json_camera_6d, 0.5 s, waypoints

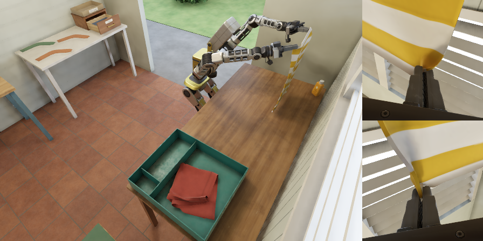R 647 -420 1181, 94 -9 -33, 19 -66 73, 3. L 795 -569 1306, 39 47 -79, 88 -43 18, 3. Base. Camera 1180, -5 -67 -74
{"right": {"position": [0.647, -0.420, 1.181], "rotation": [0.277, 0.749, 0.602, 0.194, -0.658, 0.728], "gripper": 0.003}, "left": {"position": [0.795, -0.569, 1.306], "rotation": [0.254, 0.770, 0.585, 0.884, -0.430, 0.182], "gripper": 0.003}, "base": [0.000, 0.000, 0.000]}

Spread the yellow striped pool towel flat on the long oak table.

{"right": {"position": [0.674, -0.402, 1.170], "rotation": [0.309, 0.758, 0.575, 0.282, -0.650, 0.706], "gripper": 0.000}, "left": {"position": [0.823, -0.553, 1.295], "rotation": [0.286, 0.778, 0.558, 0.839, -0.485, 0.246], "gripper": 0.000}, "base": [0.000, 0.000, 0.000]}
